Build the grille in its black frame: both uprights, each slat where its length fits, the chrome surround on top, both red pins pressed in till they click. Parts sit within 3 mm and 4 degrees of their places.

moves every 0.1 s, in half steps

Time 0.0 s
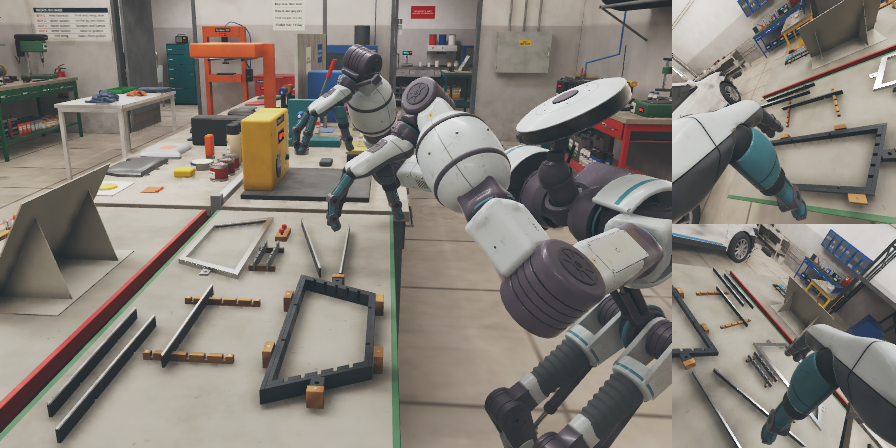C518 R494575647501600500406501465119t521486652i530630654m506630655e549606725 L518588532499600500594501534119t521513652i530370654m506370654e582591449

hold
Le505490496
Le519468486
Le528448483
Re502498501 Le531444482
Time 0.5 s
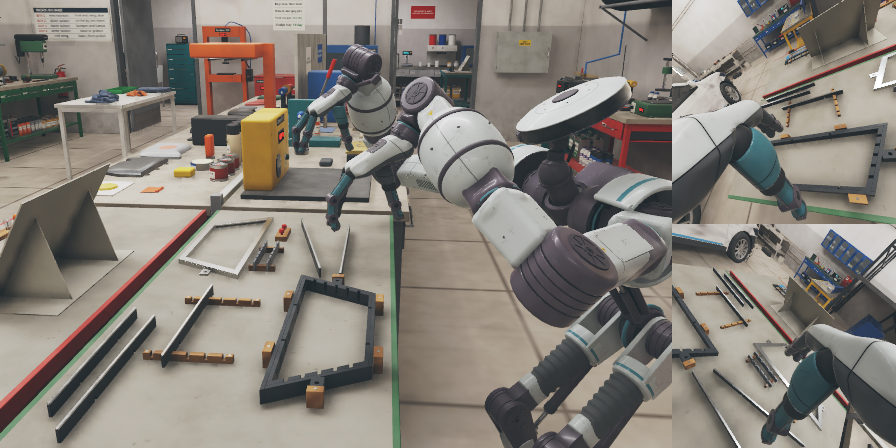C518 R494575647501600500406501465119t521486652i530630654m506630655e549606725 L517588532499600499594501534119t521513652i530370654m506370654e585585447

Le527454485
hold
hold
hold
hold
hold
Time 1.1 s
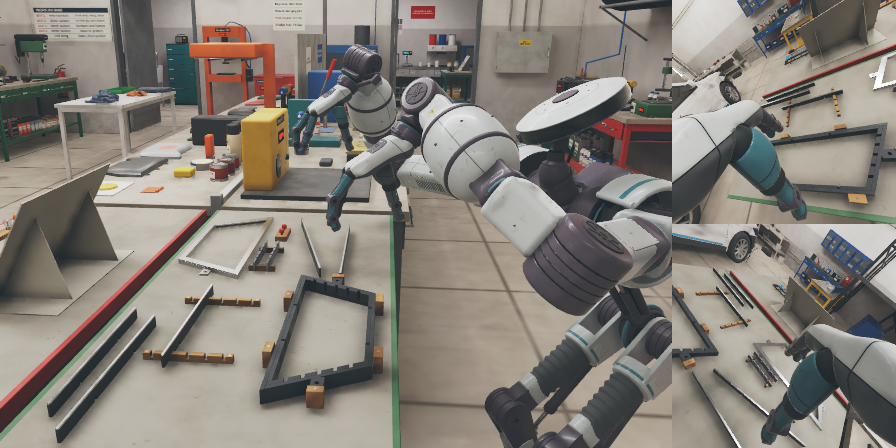C518 R494575647500600500406501465119t521486652i530630654m506630655e549606725 L518588532499600500594501534119t521513652i530370654m506370654e589579445

hold
Li501500500
Li502500500m502500500
Li503500500m503500500
hold
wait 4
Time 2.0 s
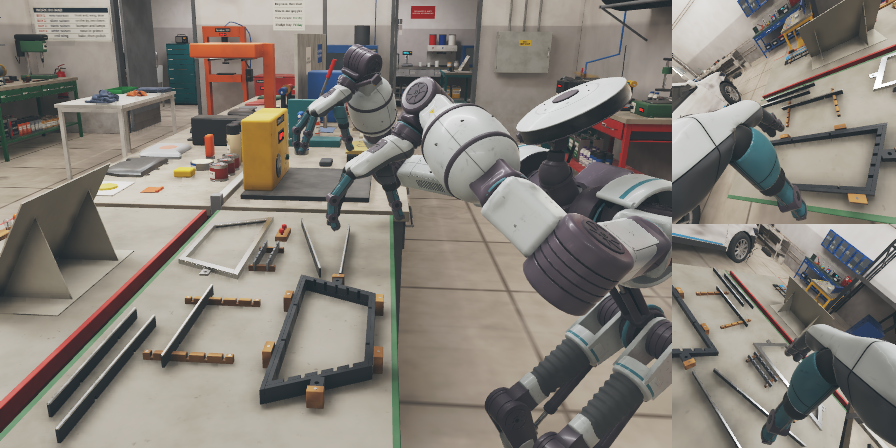C518 R494575647500600500406501465119t521486652i530630654m506630655e549606725 L518588532499600500594501534119t521514652i533371654m509370654e589580445

L486506496t500497501i501506501m500503500e509484497
L470516492t500494501i501510501m500507500e515470496
L445530485500498500500t500491501i500511500m500510500e517462497
L426542482502496501500t500490501i500510500m500511500e503482502
L410554476502496501500t500489500i500510500m500511500e488512507
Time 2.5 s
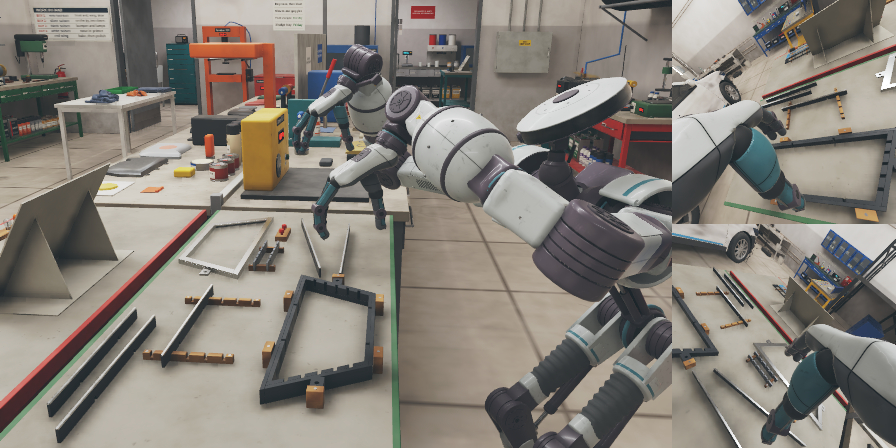C518 R494575647500600500406501465119t521486652i530630654m506630655e549606725 L508593529500600500594500535102t522504653i533384654m509380654e591574445

L403556476501496503500t500489500i500510500m500511500e478526512
L400560474499496502500t500490500i500511500m500511500
L401558475499496502500t500490500i500511500m500510500
L401558475501496503500t500489500i500511500m500510500
L401556475501496503500t500490500i500511500m500511500
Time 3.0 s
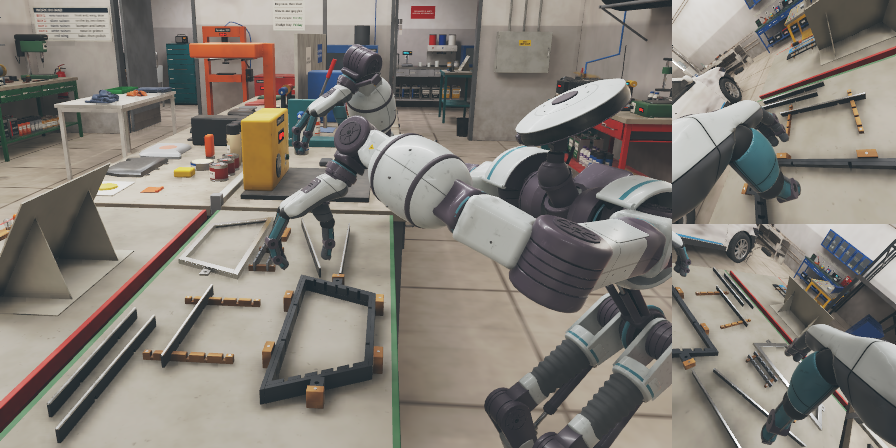C518 R494575647500600501406501465119t521486652i530630654m506630655e548606725 L483607523500600500592500539068t522488653i534401655m509397654e583582450

L401558475501496503500t500491500i500511500m500511500
L401558475t500491500i500511500m500511500
L401560475498496503500t500491500i500511500m500511500
L403558476498496503500t500490500i500510500m501511500
L420560480499496504500t500490500i500505500m501511500
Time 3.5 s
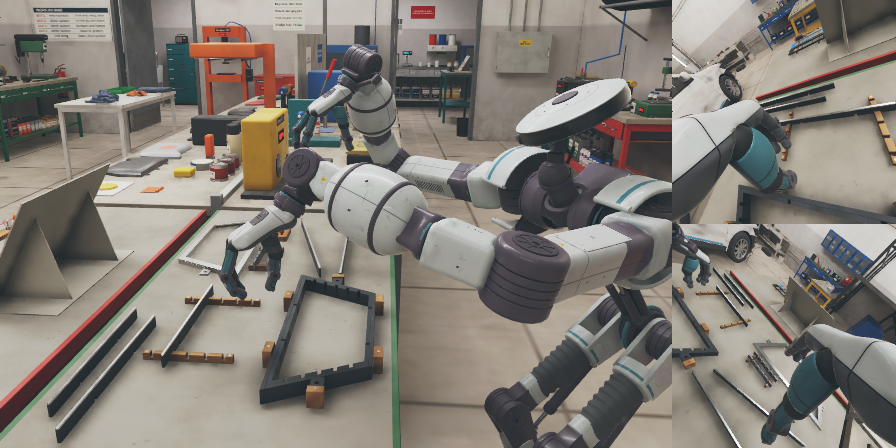C518 R494575647500600501406501465119t521486652i530630654m506630655e548606725 L458620517500600500591500541036t522473654i534418655m509415655e573590459

L438556485t500489500i500505500m500505500e480526523
L467544492501498503500t500490500m500505500
L488526497t500494498i500505499m499504499
L500516500t500499500i500501500m500501500
L500506500499500502500t499500500m500501500
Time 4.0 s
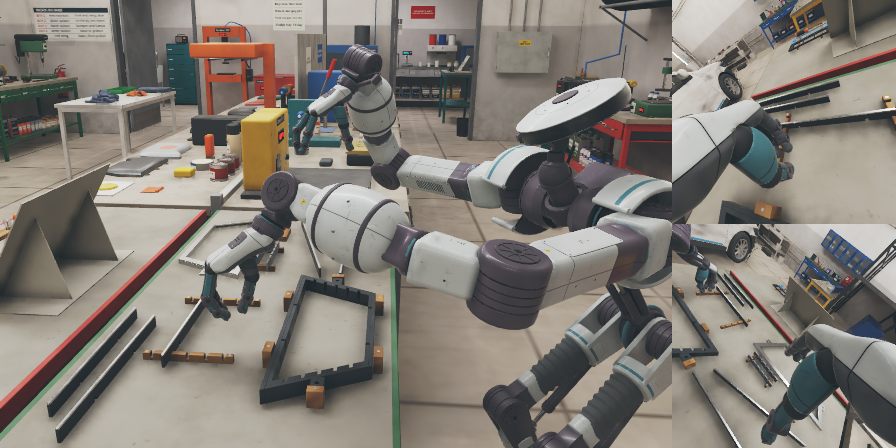C518 R494575647500600500406501465119t521486652i530630654m506630655e549606725 L450630515499600500590500543017t522461653i534425654m509423654e570595462

Lt500492498i499504499m500504499
Lt500499500i500500499m500501500
Li500499500
Lt500503501 B500500497
B498500487
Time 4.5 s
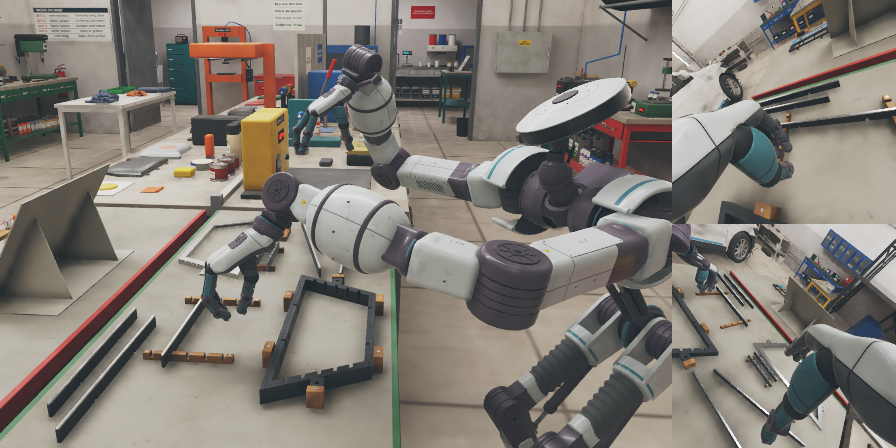C518 R494575648500600500406501465119t521486652i530630654m506630655e549606725 L450630515499600500590501543016t521460653i533424654m509424654e570595462

B496501471
B494501455
B492502442
B491502433
B490503426
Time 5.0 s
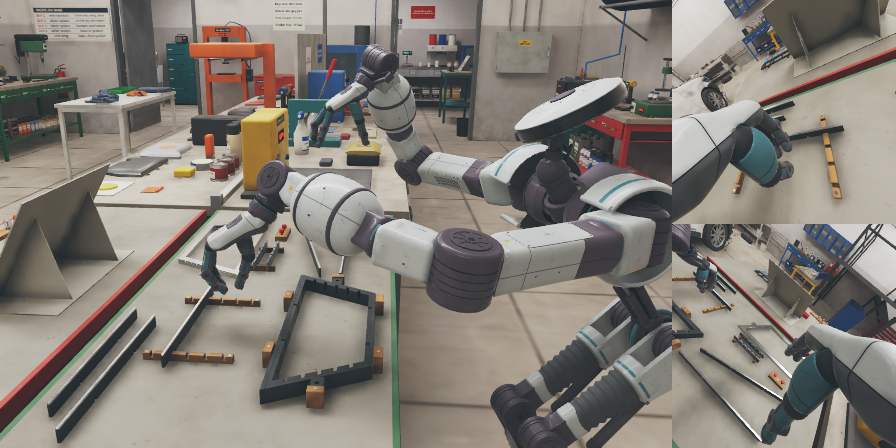C518 R508575675501600500402501480119t521486652i530630654m506630655e574606743 L443630551499600500596501528016t521460653i533424654m509424654e553595480

B490503423
B490503422
B490502425
B491502432
B492501442
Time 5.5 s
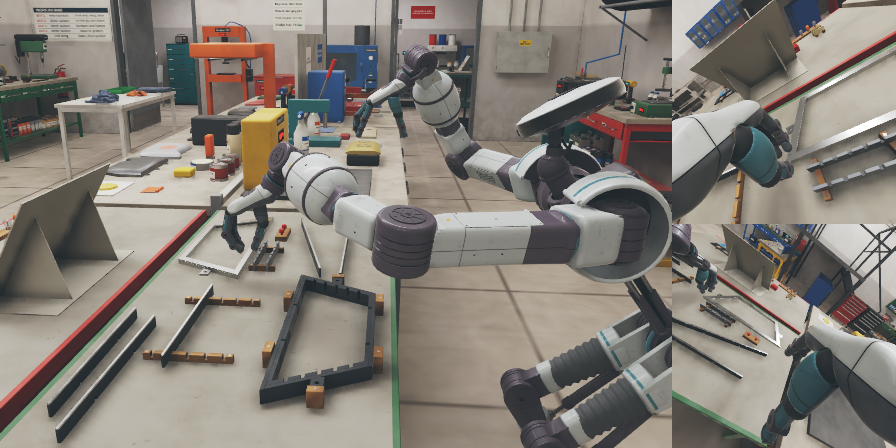C518 R540575715500600500400500507119t521486652i530630654m506630655e622606763 L445630612499600500600501502016t521460653i533424654m509424654e533595515

B494501455
B496501469
B498501485
hold
hold
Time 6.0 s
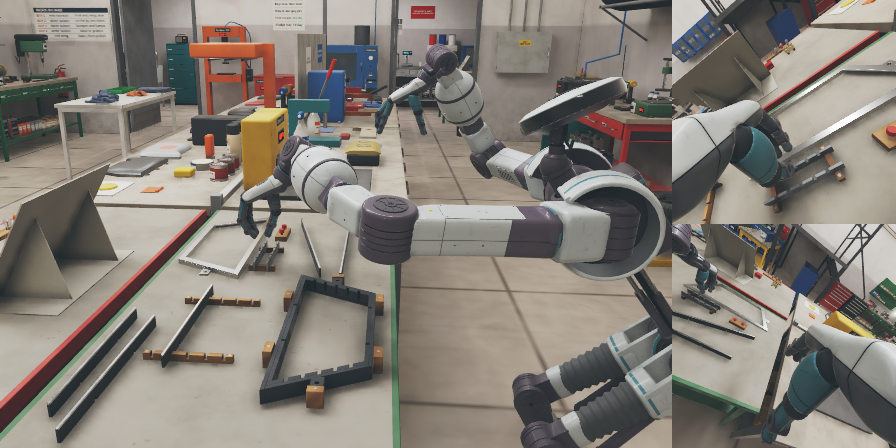C518 R555575727500600500401500516119t521486652i530630654m506630655e641606767 L450630634499600500600501492016t522460653i533424654m509424654e527595528

hold
hold
hold
hold
hold
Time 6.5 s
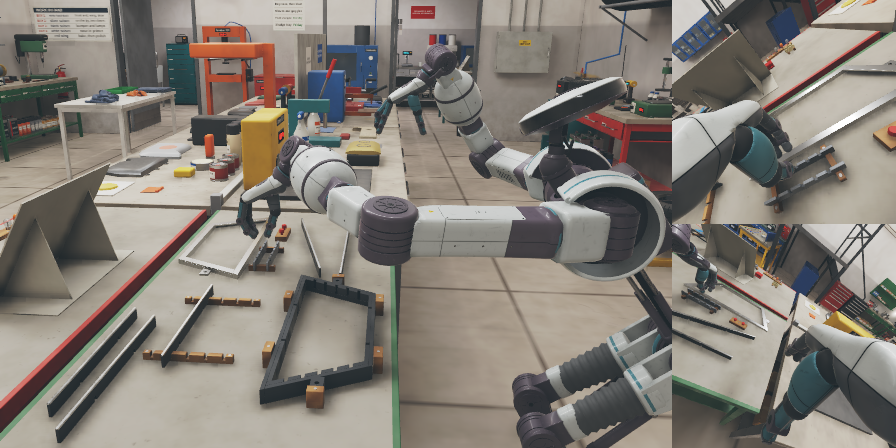C518 R554575727501600500401501516119t521486652i530630654m506630655e640606767 L450630634499600501600501492016t522460653i533424654m509424654e528595528

hold
hold
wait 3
L500514500
L500530500
L499548502
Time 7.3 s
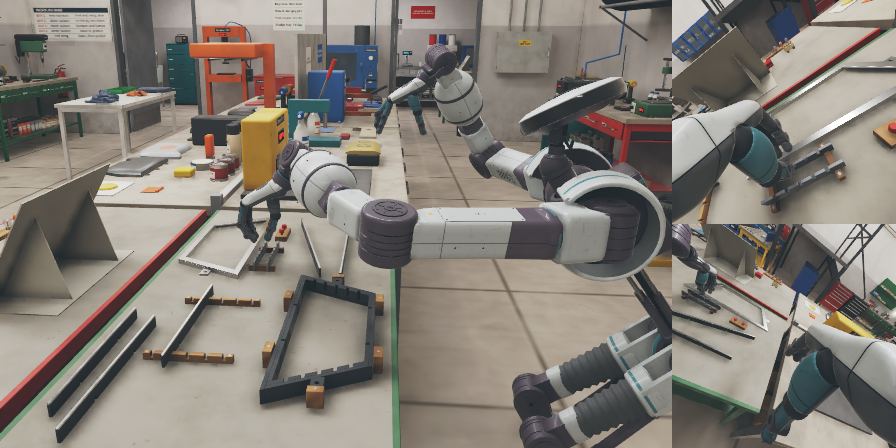C518 R554575727501600500401501516119t521486652i530630654m506630655e640606767 L450633634499600501600501492016t522460653i533424654m509424654e527596528

L497554501
L500552500
L500538500e501514496
L500522500
L500510500
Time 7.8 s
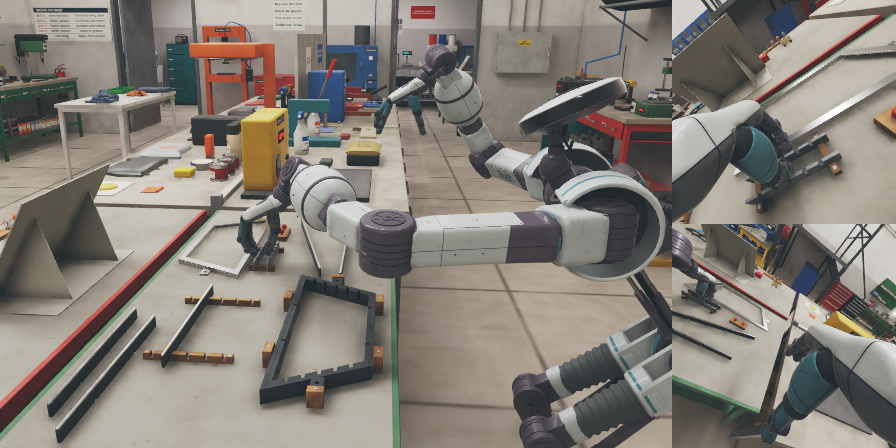C518 R554575727501600500401501516119t521486652i530630654m506630655e640606767 L449643634499600500600501492016t522460653i533424654m509424654e527601527

hold
hold
hold
Lt500499500i500501500m500501500
Lt500495500i500505500m500505500
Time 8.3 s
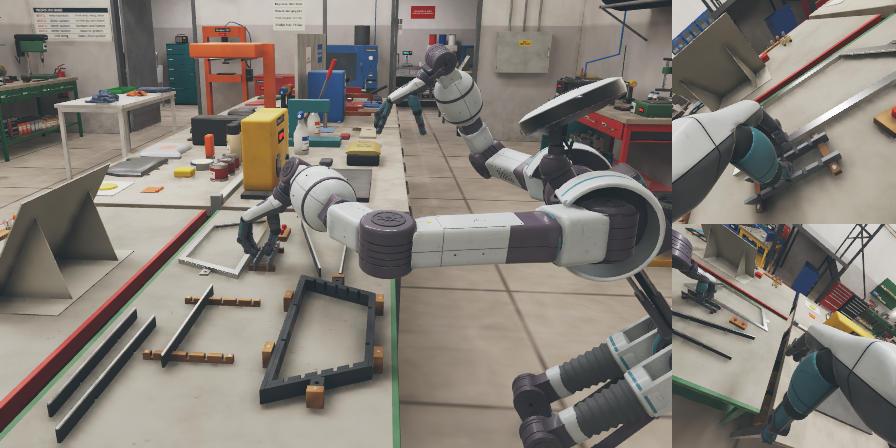C518 R554575727501600500401501516119t521486652i530630654m506630655e640606767 L449643634499600501600501492015t522460653i533424655m509425654e528602527

hold
Lt500496500i500505500m500505500
Lt500496500i500505500m500505500
Lt500496500i500505500m500505500
Lt500496500i500505500m500501500
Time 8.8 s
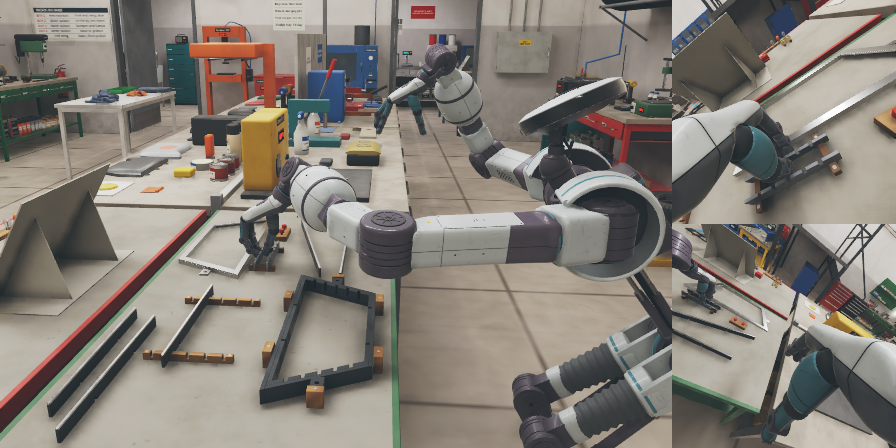C518 R554575727501600500401501516119t521486652i530630654m506630655e640606767 L449643634499600501600501492003t522454654i534431655m509431655e528602527

Lt500498499i500501499m500502499
L500500500t500492497i499503498m500504497
L500494500t501487495i498506497m499507496
L500476500
L501456498t501488496i499507498m499507497
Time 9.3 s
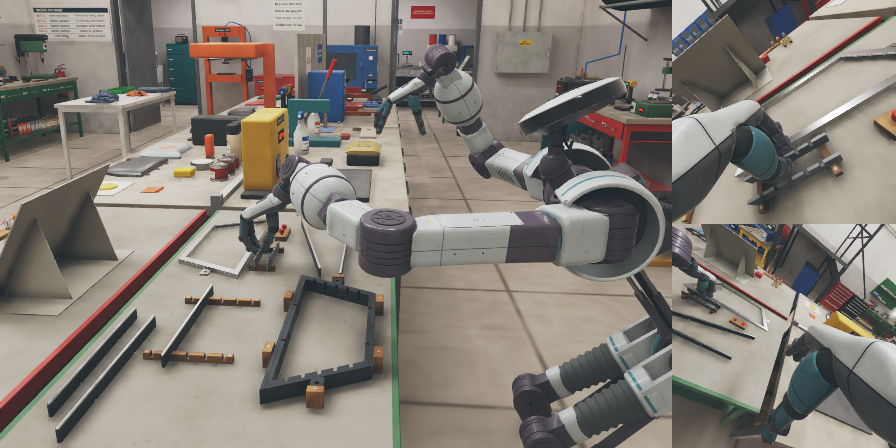C518 R554575727501600500401501516119t521486652i530630654m506630655e640606767 L449641634499600501600501492000t521452652i533432654m509432654e527601527

L504428493500504500500
L509410482498510499500e504454483
L522420460500520500500e510462449
L535450437500532500500e518484416
L542480422501538498500e525508394
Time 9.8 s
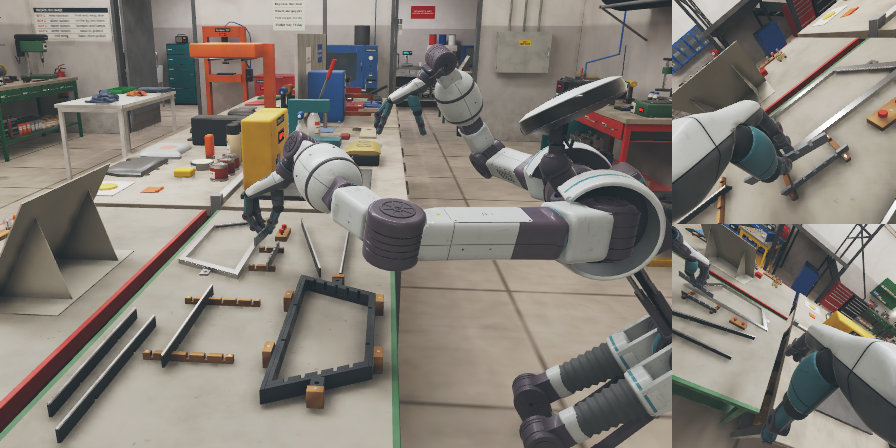C518 R554575727501600500401501516119t521486652i530630654m506630655e641606767 L455624625499600500597501475000t521452652i534432655m509432654e530594518

L545494419501540498500e530514395
L545502422501540498500e535520394
L547500423501542498500e538516400
L548502421499542497500
L546498420499540497500
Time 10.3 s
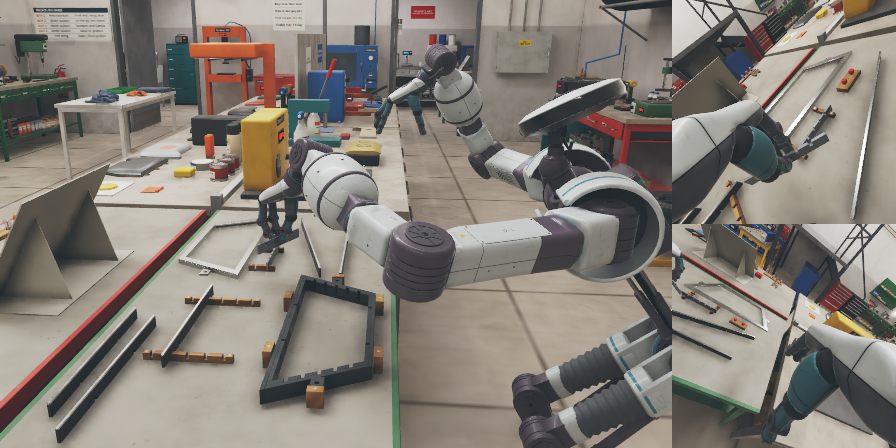C518 R554575727500600500401500516119t521486652i530630654m506630655e640607767 L466624605498600500582501443000t521452652i534432655m509432654e538597492

L545500422499540497500
L545502422501540498500
L545502422501542498500
L545502422499542497500e547510433
L547500423501540496500e550506437
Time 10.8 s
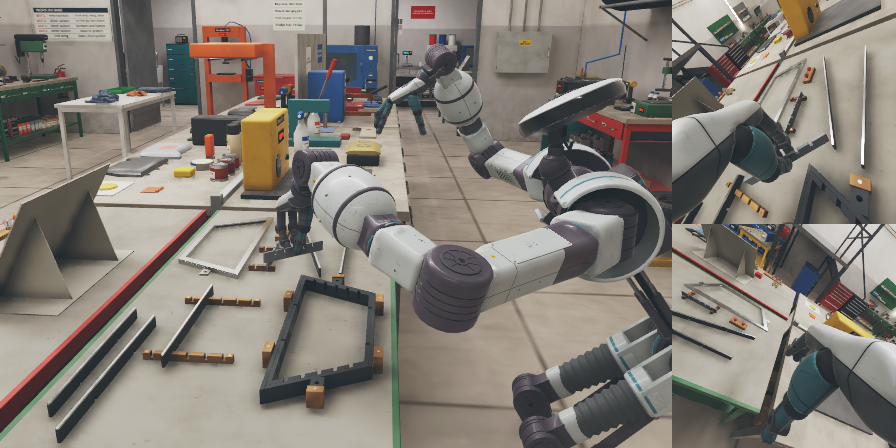C518 R554575727501600500401501516119t521486652i530630654m506630655e640607767 L478624585498600500558501418000t521452652i534432655m509432654e550602473

L547500423501540496500
L545502422499540497500
L545504422499542497500
L545504422499540497500
L545502422499540497500
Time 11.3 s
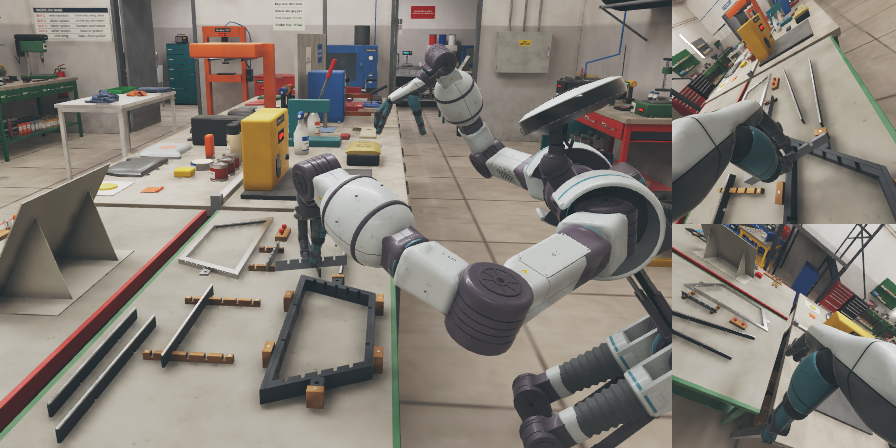C518 R554575727501600500401501516119t521486652i530630654m506630655e641606767 L489624566498600500526501404000t521452652i534432655m509432654e562604459

L547500423499540497500
L547504423499542497500e542502463
L545518426499540497500e539502466
L537534434499534497500e537506470
L523546458498522496500
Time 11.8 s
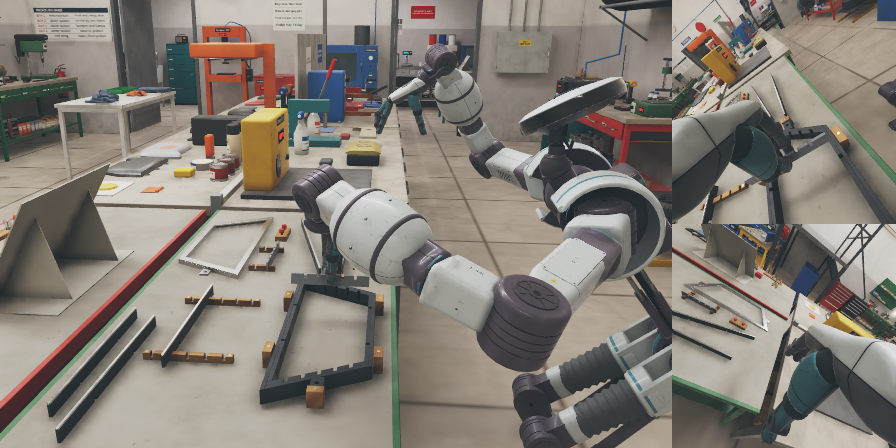C518 R554575727501600500401500516119t521486652i530630654m506630655e640606767 L500628548498600501494501400000t521452652i534432655m509432654e573606450

L511546481498510496500
L504534498t502488496i498508497
L502518501
hold
L501502498
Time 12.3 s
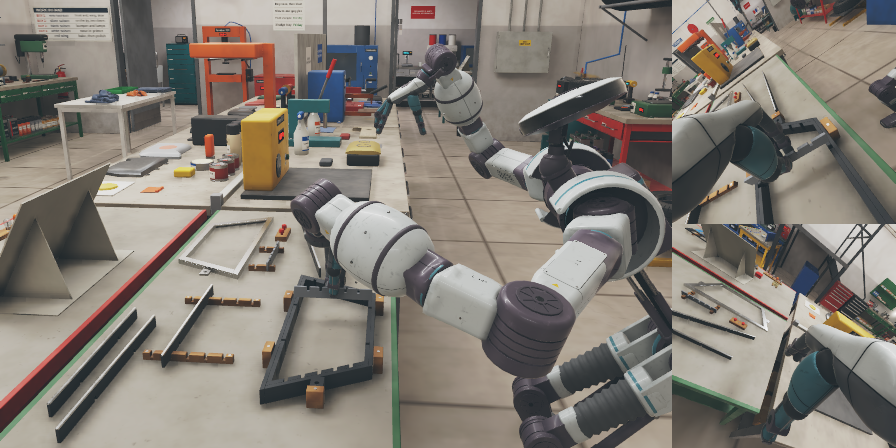C518 R554575727501600500401501516119t521486652i530630654m506630655e640606767 L501634547500600500492500400000t522452653i534432655m509432654e575608449

hold
hold
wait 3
L497508498504504498500
L496514495505504496500
L496518495505504496500
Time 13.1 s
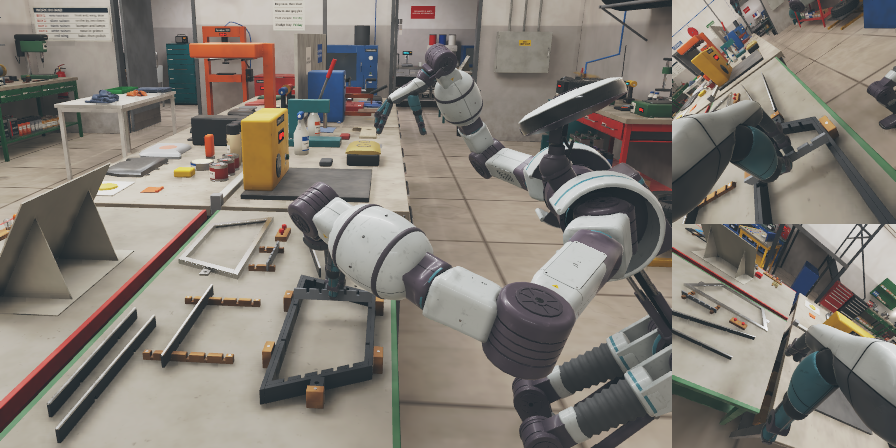C518 R554575727501600500401501516119t521486652i530630654m506630655e640606767 L501635547501600502490502400000t522452653i534432655m509432654e575609449

L497514498
hold
L500504500
hold
hold
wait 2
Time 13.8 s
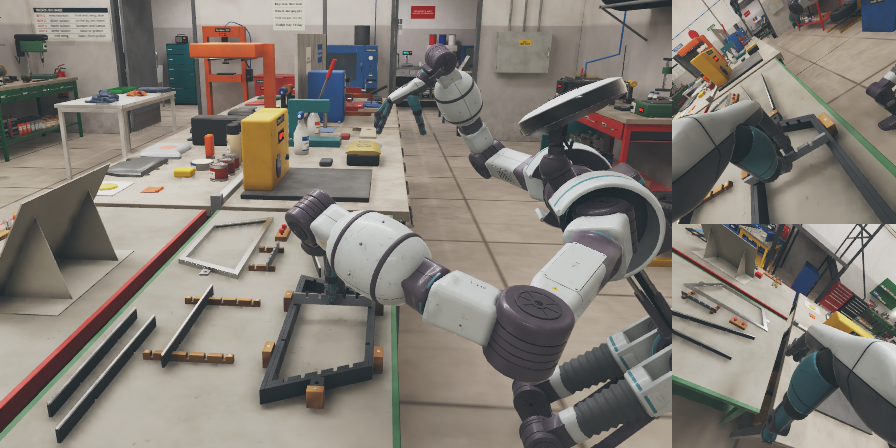C518 R554575727501600500401501516119t521486652i530630654m506630655e640606767 L500637546502600503489503401000t522452653i534432655m509432654e575609449

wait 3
L500502500
L501506503
L501510503
L500512500
L498510499
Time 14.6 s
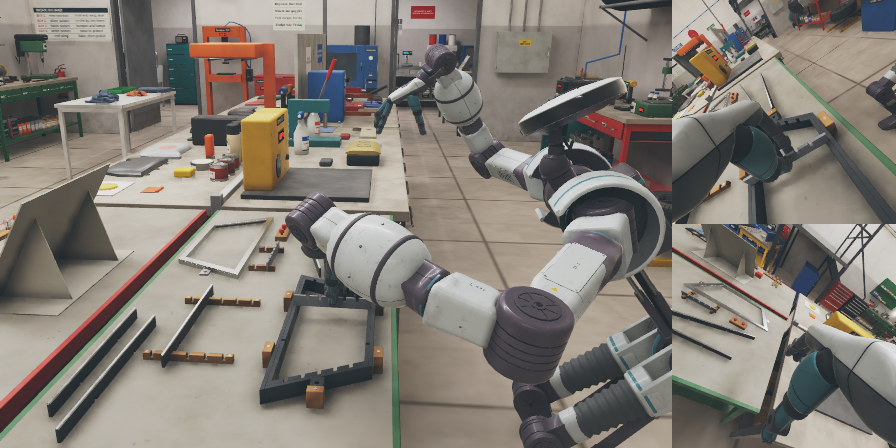C518 R554575727501600500401501516119t521486652i530630654m506630655e640606767 L500639546502600503489503401000t522452653i534432655m509432654e575610449

L500510500
L500510500
L500512500
L500512500
L500512500
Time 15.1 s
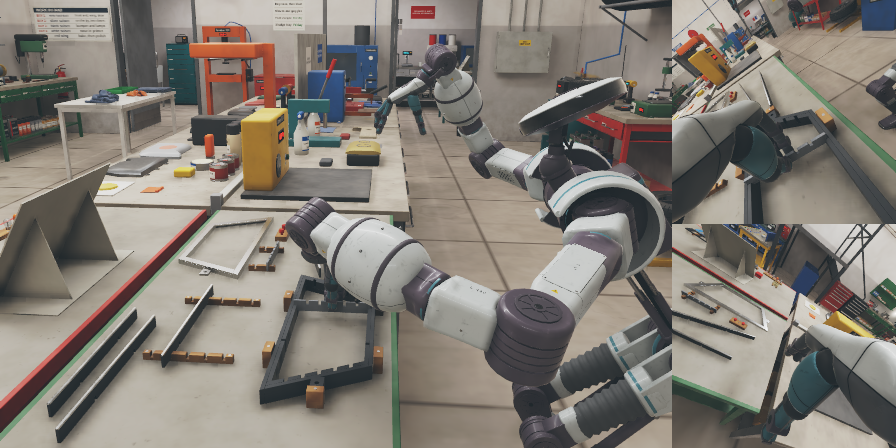C518 R554575727501600500401501516119t521486652i530630654m506630655e640606767 L500642546502600503489503401000t522452653i534432655m509432654e576611449

L500512500
L500510500
L500510500
L500510500
L500510500
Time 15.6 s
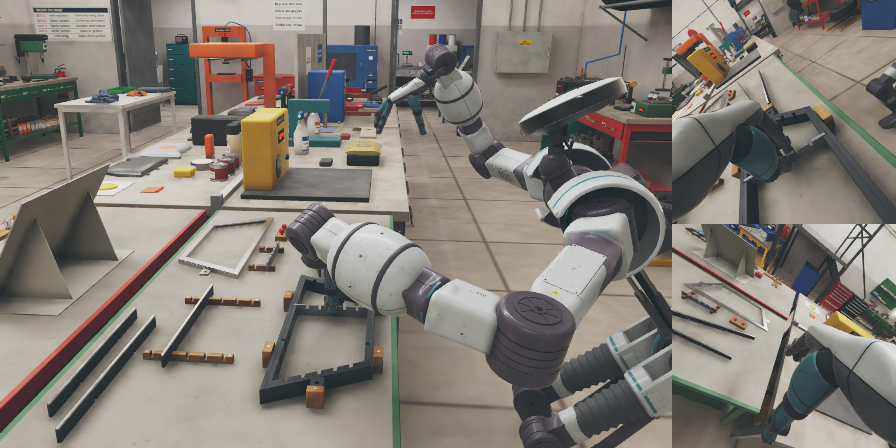C518 R554575727501600500401501516119t521486652i530630654m506630655e640606767 L500645546502600503489503401000t522452653i534432655m509432654e576612448

hold
hold
Lt501494498i499504498m500503499
Lt501500500i500501500m500501500
Lt500501500i500499500m500499500
Li500499500
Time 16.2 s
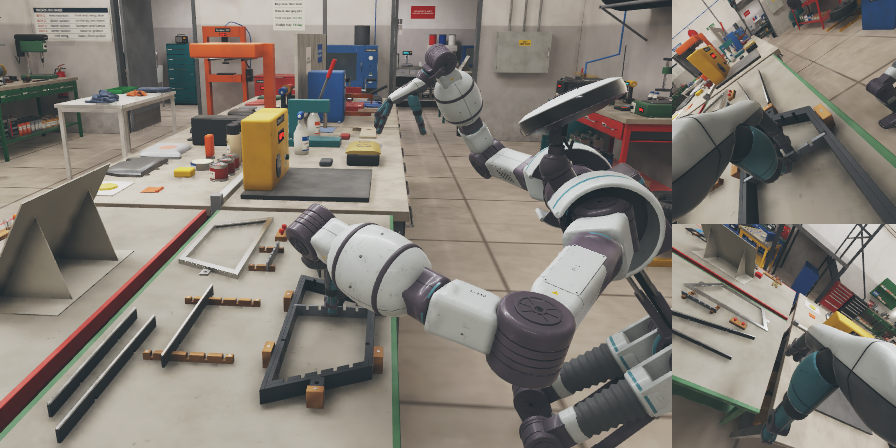C518 R554575727501600500401501516119t521486652i530630654m506630655e640606767 L500645546502600503489503401002t522454653i534431655m509432654e576612448

Lt500501500i500499500m500499500
Li500498500m500498500
Lt500505500i500494500m500494500
Lt500505500i500494500m500494500
hold
